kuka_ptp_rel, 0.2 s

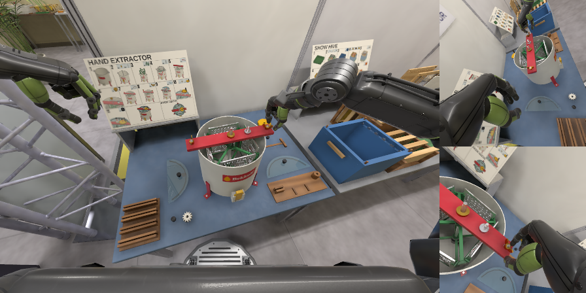R joints 95 57 -84 116 73 -70 42, 484 -186 1055, 0 -2 -100, 94 35 -1, 12, tips 15 29 124, 15 69 125, 6 43 74, -10 40 66, -21 39 59. L joints 111 80 -72 113 117 -87 -8, 358 298 1194, 0 0 -100, -64 77 0, 15, tips 15 -32 124, 23 -62 125, 6 -62 125, -10 -40 66, -22 -39 60. Torso joints 431. Base. Camera 99 0 1396, 64 0 -77, 0 -100 0

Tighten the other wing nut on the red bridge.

R: PTP_REL {A1 -1.67, A2 0.64, A3 1.30, A4 -6.89, A5 14.52, A6 5.74, A7 -28.68}
R: GRIP(9.3)
L: GRIP(14.9)
